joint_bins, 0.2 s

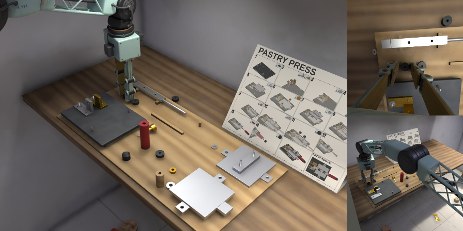R joints -7 75 36 0 69 19, 1118 129 37, 0 0 -100, -21 -98 0, 40. Torso joints 153. Base. Camera 382 -864 844, 56 57 -60, 71 -70 0

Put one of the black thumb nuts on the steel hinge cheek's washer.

128 128 127 128 128 128 58 128 128 128 128
